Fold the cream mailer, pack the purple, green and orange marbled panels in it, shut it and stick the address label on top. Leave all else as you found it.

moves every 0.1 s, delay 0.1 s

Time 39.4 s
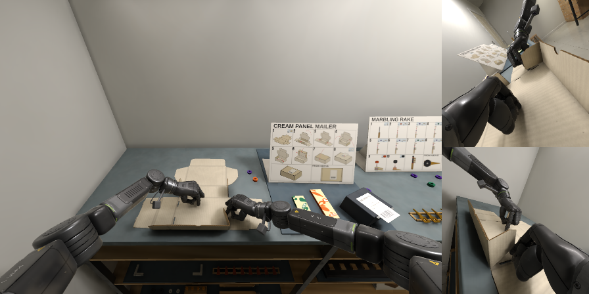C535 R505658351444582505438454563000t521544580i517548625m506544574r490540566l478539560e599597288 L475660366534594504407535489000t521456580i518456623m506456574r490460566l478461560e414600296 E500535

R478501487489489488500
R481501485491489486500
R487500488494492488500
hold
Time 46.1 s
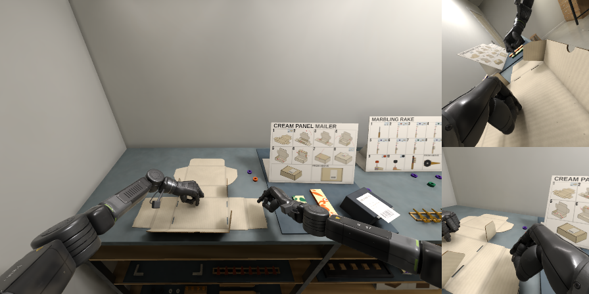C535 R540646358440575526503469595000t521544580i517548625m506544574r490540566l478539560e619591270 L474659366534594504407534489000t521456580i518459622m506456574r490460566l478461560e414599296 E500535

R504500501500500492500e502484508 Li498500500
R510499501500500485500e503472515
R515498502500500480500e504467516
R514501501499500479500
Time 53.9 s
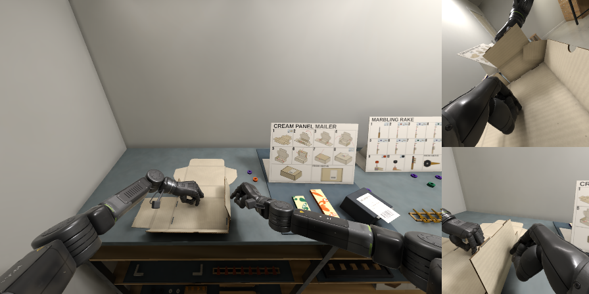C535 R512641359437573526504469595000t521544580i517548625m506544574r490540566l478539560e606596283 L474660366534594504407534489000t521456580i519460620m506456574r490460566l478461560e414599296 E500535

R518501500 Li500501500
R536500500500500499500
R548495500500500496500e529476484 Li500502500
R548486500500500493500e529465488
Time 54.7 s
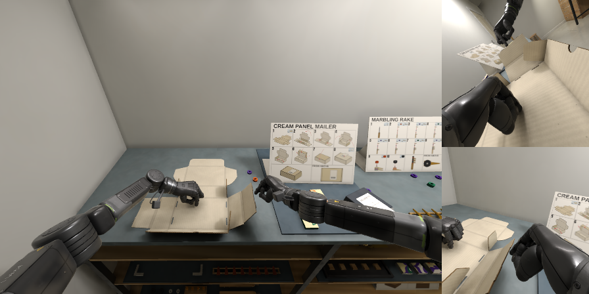C535 R537631359450582527499469595000t521544580i517547624m506544574r490540566l478539560e620579277 L474660366533594504406534489000t521456580i519461620m506456574r490460566l478461560e414599296 E500535

R483472500500492482500 Li499498501
R472483500501488484500
R465494500501485486500e477480528
R461498500501484487500e474479529 L496510497
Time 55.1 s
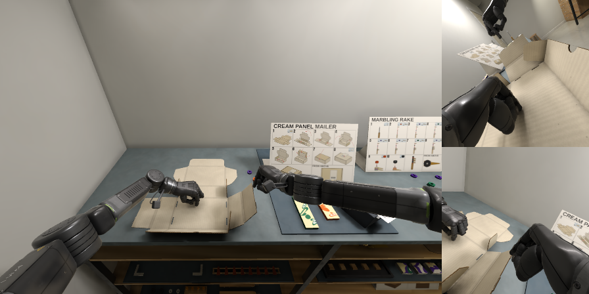C535 R531622358467592523481470594000t521544580i517547624m506544574r490540566l478539560e617565284 L474660366534594504407534489000t521456580i519461621m506456574r490460566l478461560e414599296 E500535

R460500500501483488500e469480530 L496492497500499501500
R459500500501483488500 L493473497500497501500
R460502499501483489500 L483462491500492500500i499498501e456484484
R460503497502482490500 L469464481500486500500i499494503e443482471
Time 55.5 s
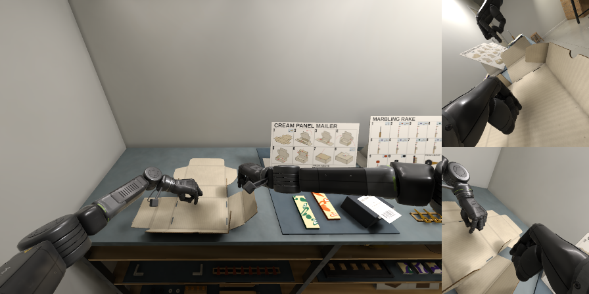C535 R516622358478596517456474586000t521544580i517547624m506544574r490540566l478539560e607556294 L473654365532595505406533486000t521456580i518459621m506456574r490460566l478461560e410598293 E500535

R462509496502482492500 L458476471500482500500i499494503e438483459
R464516497502481493500 L454480469500480499500
R466525498501481496500 L453483469500479499500
R468531499501480498500 L454484469500479499500
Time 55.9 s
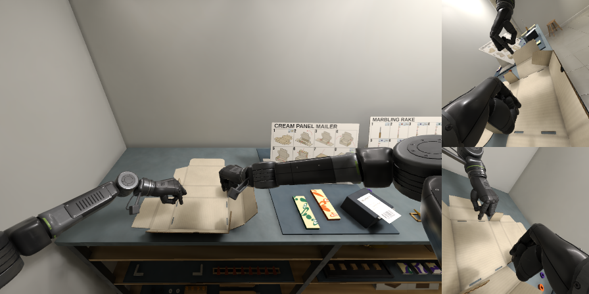C535 R502627357485598515433479571000t521544580i517547624m506544574r490540566l478539560e593551303 L457644355530595513413533464000t521456580i518454624m506456574r490460566l478461560e387591280 E500535

R471536498500480499500 L460487467502480500500
R473538498500480500500 L466489465503481500500
R481534498500486500500 L478494467505485499500
R490528499500492501500 L487498473505489499500
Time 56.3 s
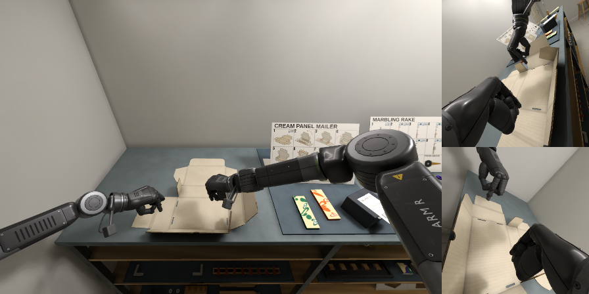C535 R490641357483598511416480551000t521544580i517547624m506544574r490540566l478539560e577552309 L441640343526594523425534443000t521456580i518454624m506456574r490460566l478461560e371581260 E500535

R496524499500496501500 L493500477505491499500
R497523499 L495499479504492499500
R498520499500498500500 L498500480504493499500
R499514499 L500500484504495499500e496503482
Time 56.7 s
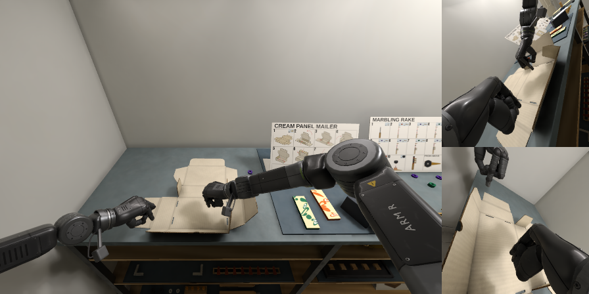C535 R488651357482598509414479547000t521544580i517547624m506544574r490540566l478539560e570559311 L437640335524592532434540437000t521456580i518454624m506456574r490460566l478461560e366574250 E500535

R500509500 L500502486504496499500e499515479
R500509498 L500502487503495500500e501518478
R501509499 L499502487503495500500
R501509499 L500501488504495500500
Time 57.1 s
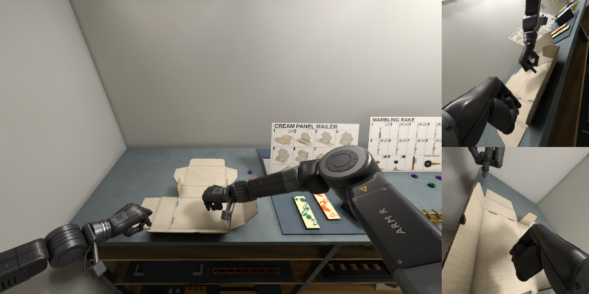C535 R488656357482598509413480545000t521544580i517547624m506544574r490540566l478539560e568563311 L437641330523590538438543435000t521456580i518454624m506456574r490460566l478461560e366577242 E500535

R501509499 L498502488504496500500
R501511499 L497508489506495500500
R501514499 L496519490509495499500
R501514499 L496533493512495499500
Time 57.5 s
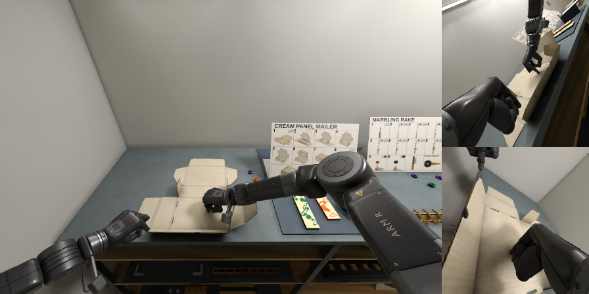C535 R487659357481598509413479546000t521544580i518545624m506544574r490540566l478539560e568567311 L436643326521587545442548434000t521456580i518454624m506456574r490460566l478461560e367585232 E500535

L497544501514497500500
L500539506512499500500
L502523507
hold
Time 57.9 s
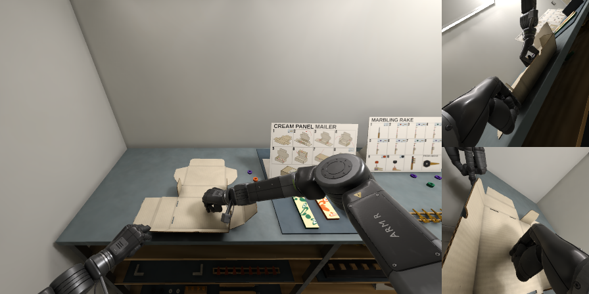C535 R487660358481598510414478546000t521544580i518545623m506544574r490540566l478539560e567568312 L435657328520578560445559442000t521456580i518454624m506456574r490460566l478461560e377603223 E500535

R503514498 L501499502
hold
Ri499504501
hold
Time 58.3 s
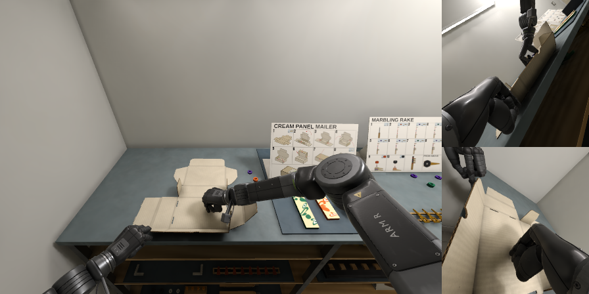C535 R487660358480598510414478546000t521543580i518544623m506544574r490540566l478539560e567568312 L435657328520577560445560442000t521456580i518454624m506456574r490460566l478461560e378605223 E500535

Ri499507502
R502513498i499509503
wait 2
Ri499507502
hold
R502513498i498507502 L501500506
L501501514500501499500
Ri498508502 L501502521499501498500
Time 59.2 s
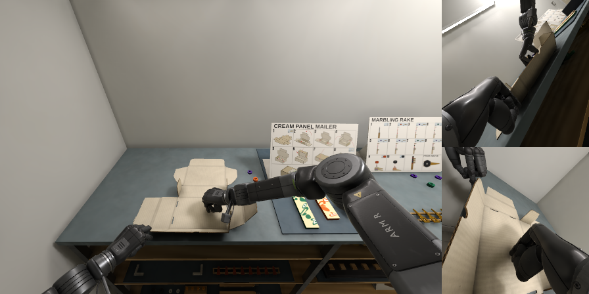C535 R487660358481598510414478546000t521544580i518545623m506544574r490540566l478539560e567568312 L435657329520577560445560442000t521456580i518454624m506456574r490460566l478461560e378605223 E500535

Ri498509503 L501502524499501497500
L502505525498503496500
Ri498509503 L502507527496505493500
Ri498509502 L503508528493508491500i499498501m500501504
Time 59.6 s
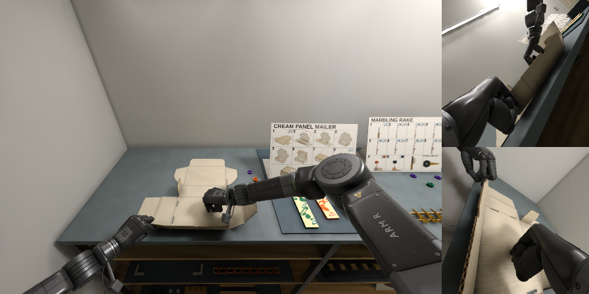C535 R487660359481598510414478546000t521544580i517547624m506544574r490540566l478539560e567568313 L435655338527575560446563444000t521456580i518457623m506455571r490460566l478461560e376604233 E500535

Ri498509502 L506508528491510489500i499497501
L510502527489512488500i499497501m500502502
Ri497514504 L513496523487512488500m500502500
Ri498511504 L516492520486512491500
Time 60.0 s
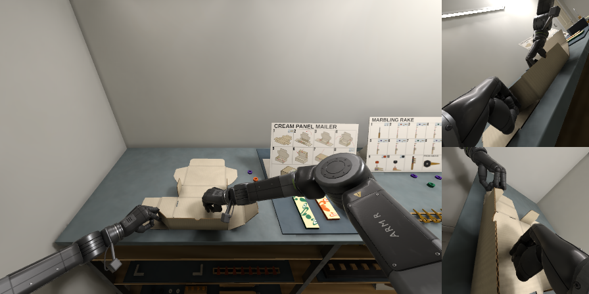C535 R487659358480598510414478546000t521544580i518545623m506544574r490540566l478539560e567568312 L439656346545577546448564444000t521456580i518454624m506457576r490460566l478461560e375597250 E500535

R503512498i497516505 L520493516485512493500i499497501m500500499
Ri498510504 L523494513484512496500m500499499
Ri498512504 L526496509483512499500i499497501
Ri498511503 L527498506483512503500
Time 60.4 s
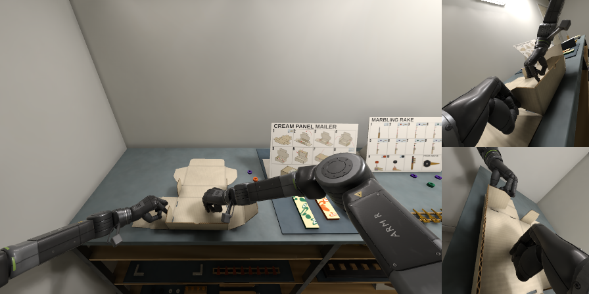C535 R487659358481598510414478546000t521544580i517547624m506544574r490540566l478539560e567567312 L447654351558579521444557440000t521456580i517453624m506457575r490460566l478461560e378591267 E500535

Ri498511503 L527501502484512505500i500497501
L525503497485512508500
L524505493487512510500
L522507490489511513500
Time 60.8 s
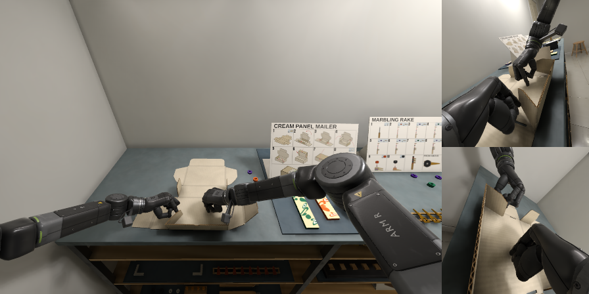C535 R487660358481598510414478546000t521544580i518545624m506544574r490540566l478539560e567567312 L456655349553585495430540440000t521456580i517451625m506457574r490460566l478461560e384584281 E500535

L520509487491510514500
L515507489494508512500i499500500
Ri498513503 L507504494497505507500i499501500
hold
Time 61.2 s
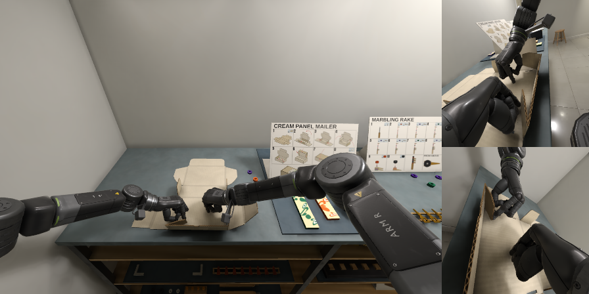C535 R487660358481598510414478546000t521544580i518546624m506544574r490540566l478539560e567567312 L462658345537591480418521446000t521456580i517450625m506457574r490460566l478461560e390576290 E500535

Li500501500
Ri497514504
Li500502499
hold
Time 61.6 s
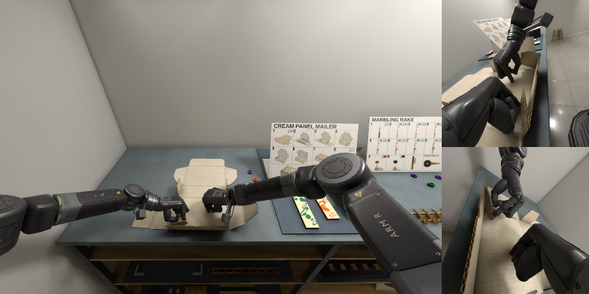C535 R487659358481598510414478546000t521544580i518546624m506544574r490540566l478539560e567567312 L462658344536591480418520447000t521456580i517452625m506457574r490460566l478461560e391575291 E500535

Ri497515504 L501500502
L501501502
Ri497516504
Ri498514503
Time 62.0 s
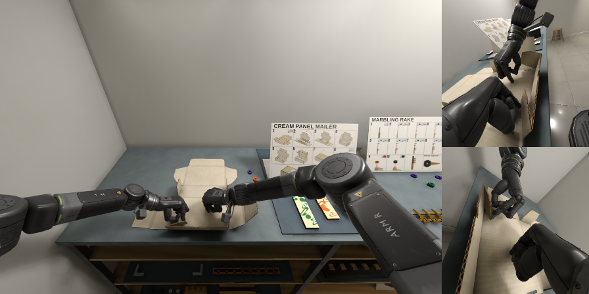C535 R487659358480598510414478545000t521544580i517546624m506544574r490540566l478539560e567567312 L463658345536591480418520447000t521456580i518455624m506457574r490460566l478461560e391575291 E500535

R502511499i498513503
Ri497514504
Ri497515504 L499500502500499499500i499497501
Ri497514504 L493499511503495494500
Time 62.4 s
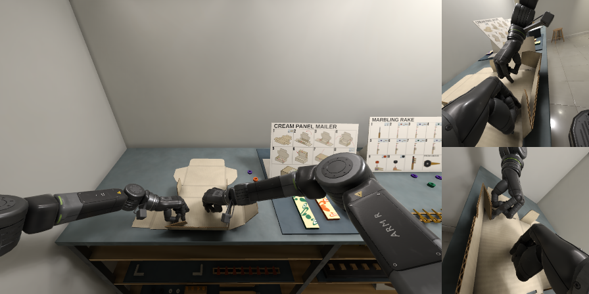C535 R487659358481598510414478545000t521544580i517547624m506544574r490540566l478539560e567567312 L463658345536591480418520447000t521456580i518455624m506457574r490460566l478461560e391576291 E500535

L484499519506491489500i499497501
R501511499 L476499522509489487500i499496501
L474499518511488487500i499498501
L472497512513487489500i500499500
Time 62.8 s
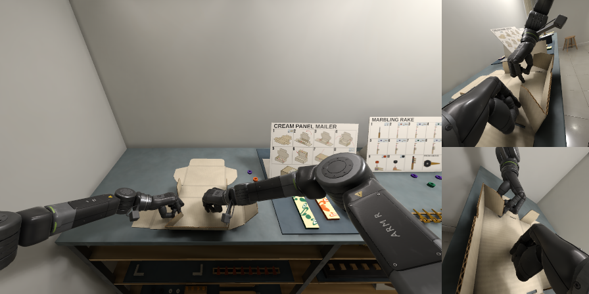C535 R487659358481598510414478545000t521544580i517548624m506544574r490540566l478539560e567567312 L457657352549587492428536441000t521456580i517453624m506457574r490460566l478461560e388582287 E500535

Ri498513504 L472497507512487493500
L471496506509485497500
Ri498511503 L474496506504483501500i500502500
Ri498509503 L475497506499482504500
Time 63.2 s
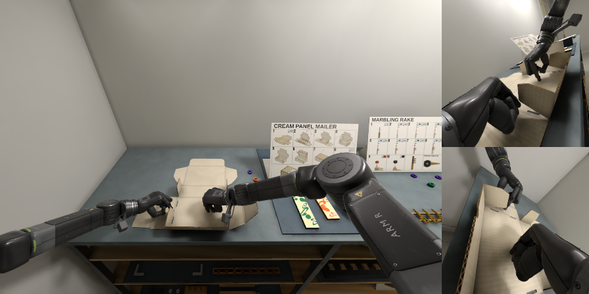C535 R487659358481598510414478546000t521544580i517547624m506544574r490540566l478539560e567567312 L446656356556582514443550435000t521456580i517452624m506456574r490460566l478461560e382589276 E500535

L477497506496481505500
Ri498509503 L478496507494480506500i500499500
Ri499507502 L479496506494481506500
Ri498508502 L479496507494481506500
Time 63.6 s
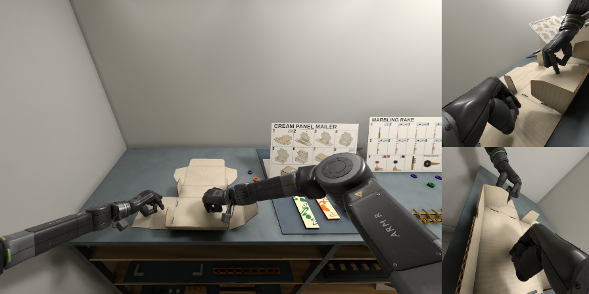C535 R487659358481598510414478546000t521544580i517546624m506544574r490540566l478539560e567567312 L437655358545586523459543419000t521456580i517453624m506456574r490460566l478461560e377585269 E500535

Ri499507502 L478497507493481507500i500502500
Ri498509503 L477496508494481507500
R503512498i498508503 L475496507494482508500i500501500
Ri499508502 L469499504496486511500i500498501
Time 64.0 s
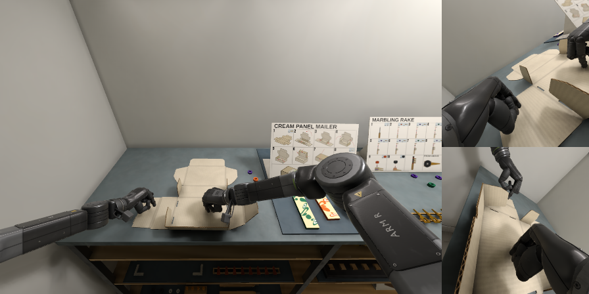C535 R487659358481598510414478546000t521544580i518546623m506544574r490540566l478539560e567567312 L427654361531592525478533408000t521456580i518454624m506457574r490460566l478461560e374579268 E500535

R502512498i499505501 L464500504498490515500
L463505502499495516500i500499500
Ri499505502 L468508502499498514500
Ri499506503 L479515501500500509500
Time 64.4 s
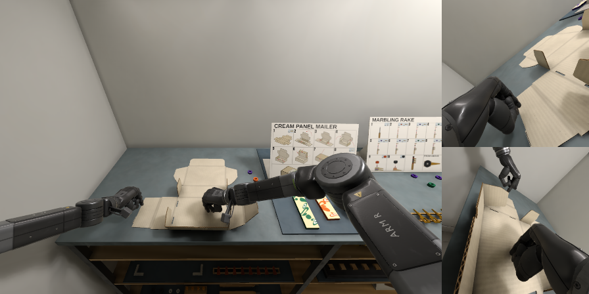C535 R487659358481598510414478546000t521544580i518546623m506544574r490540566l478539560e567568312 L413655362511596525484527405000t521456580i518453624m506456574r490460566l478461560e373573269 E500535

Ri499503502 L492519501500500505500
Ri499503501 L503515500i500498501
Ri500501500 L507505501
L509501500e502499504
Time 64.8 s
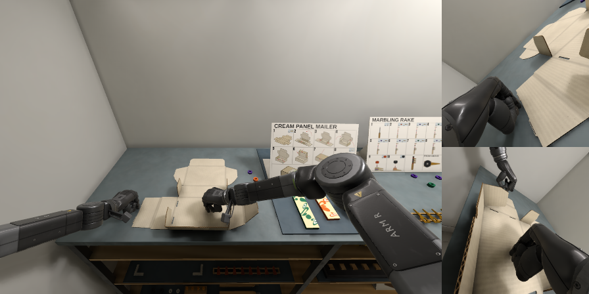C535 R487659358481598510414478546000t521544580i518545623m506544574r490540566l478539560e567567312 L409660362504597525482526405000t521456580i518454624m506456574r490460566l478461560e374575270 E500535

Ri500502501 L509502499i499498501
L508502499
Ri500501501 Li499498501
Ri500499500
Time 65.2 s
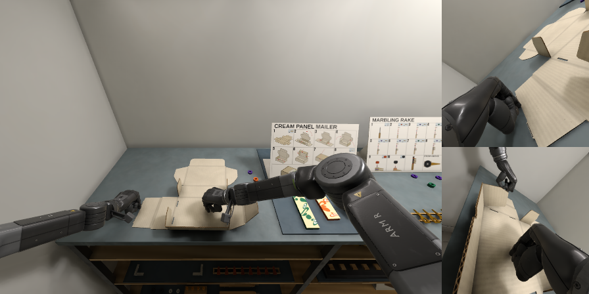C535 R487659358481598510414478546000t521544580i518544623m506544574r490540566l478539560e567568312 L410660362504597526483526405000t521456580i517453624m506456574r490460566l478461560e375575270 E500535

hold
R503512497i499502500 L505502500
L505500500499501497500i500499500
L504496500499501492500i499498501
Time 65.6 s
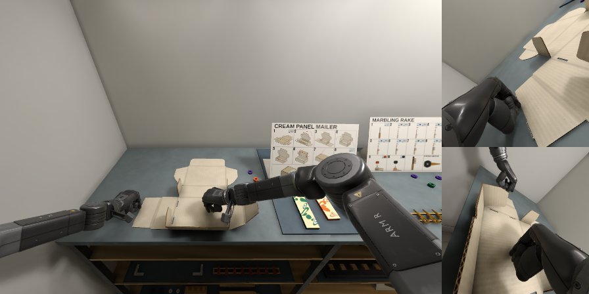C535 R487659358481598510414478546000t521544580i518544623m506544574r490540566l478539560e568568312 L410660362504597526483526405000t521456580i517453624m506456574r490460566l478461560e375575271 E500535

Ri500501500 L503492500500501488500
Ri499502501 L503489500500501486500i499497501
L504488500500501485500i499498501
Ri500501501 L505487501500501483500
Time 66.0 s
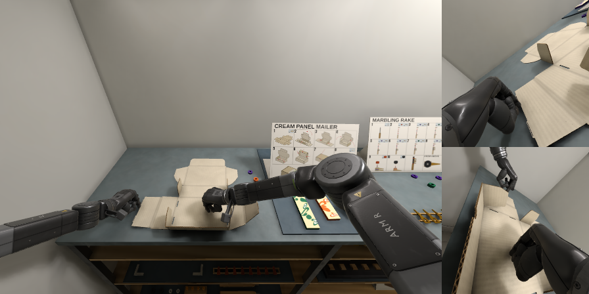C535 R487660358481598510414478546000t521544580i518544622m506544574r490540566l478539560e568568311 L410658362518595525486527405000t521456580i517452625m506456574r490460566l478461560e374575268 E500535

Ri500499500 L506487500500501482500i499500500
Ri500498499 L508488500500501481500i500499500
Ri500498499 L510487500500501481500
Ri500499500 L512487500500500481500
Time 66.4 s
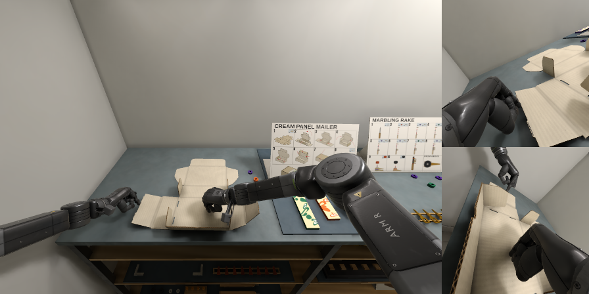C535 R487660358481598510414478546000t521544580i518541621m506544574r490540566l478539560e568568312 L412653362539589525493530405000t521456580i517453624m506457574r490460566l478461560e373576265 E500535

R504512496 L515486500500501482500i499497501
L519487499500501483500
Ri499502501 L518489500500501488500
R503512497500500499500i499504501
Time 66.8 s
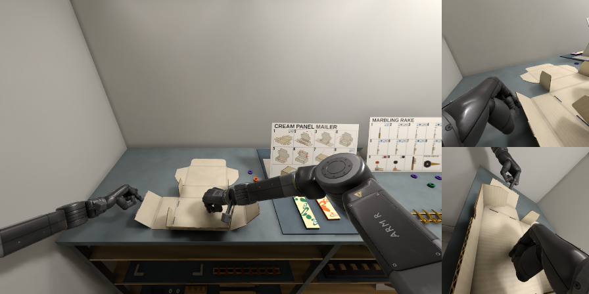C535 R488660358481598510414478546000t521543580i518541622m506544574r490540566l478539560e568568312 L416648362558578525500531405000t521456580i517453624m506456574r490460566l478461560e372578264 E500535

Ri499504501 L508499501
Ri499505501
Ri499506502
Ri499507502
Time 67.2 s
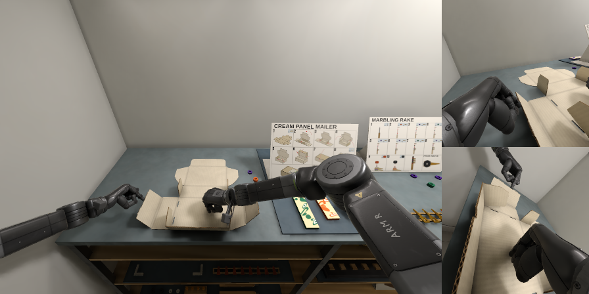C535 R487660358481598510414478546000t521543581i518542622m506544574r490540566l478539560e568568312 L417646362560576525500531405000t521456580i517452624m506456574r490460566l478461560e372578264 E500535

R502512498i498508502 L504501500
Ri498509502 L499497500
Ri498509503 L492495501
Ri498510503 L483500502i500499500
Ri498510503 L478509501i500501500
Ri498511503 L477516501i500501500
